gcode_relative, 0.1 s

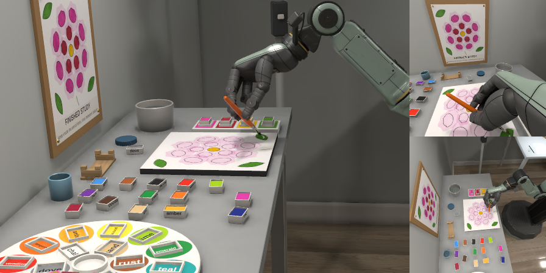R 606 136 91, 20 55 -81, 93 -37 -2, 6, tips 19 43 149, 30 66 150, 7 69 150, -14 52 68. Camera 356 1390 425, 25 -93 -29, -97 -24 -5

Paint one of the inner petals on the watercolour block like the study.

G91 G1 X-2.4 Y4.0 Z-0.1 A0.0 B0.0 C0.0 S0.0
